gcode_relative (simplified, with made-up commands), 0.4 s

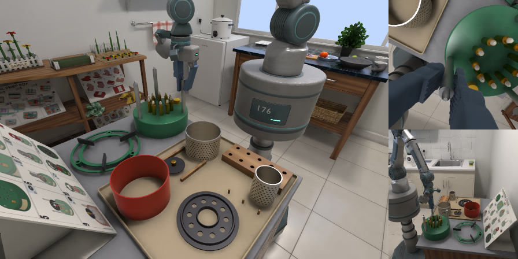R 315 -314 174, 0 0 -100, -10 -100 0, 15. Base. Camera 917 19 454, -75 -35 -56, -43 90 2

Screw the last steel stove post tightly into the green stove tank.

G91 G1 X-2.3 Y2.2 Z-0.1 A-0.1 B0.1 C-24.7 S8.8
